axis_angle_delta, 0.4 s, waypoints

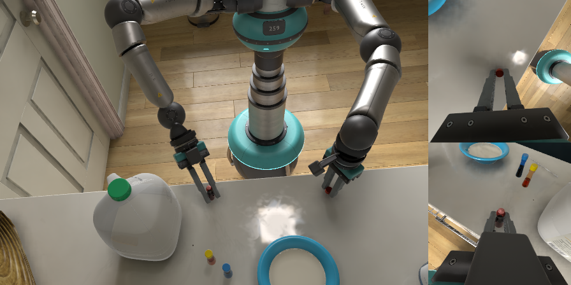R 561 -218 26, 71 35 -62, 45 -89 2, 17. L 567 79 26, 6 -8 -99, -87 -48 -1, 17. Camera 934 -143 853, -54 -6 -84, 4 99 -10

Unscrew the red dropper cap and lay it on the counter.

right position: 0.0 0.0 -0.7; rotation: 0.30 0.95 0.11 0.1; gripper: 1.1
left position: 0.1 0.1 -1.3; rotation: 0.21 -0.39 0.90 0.1; gripper: 1.2
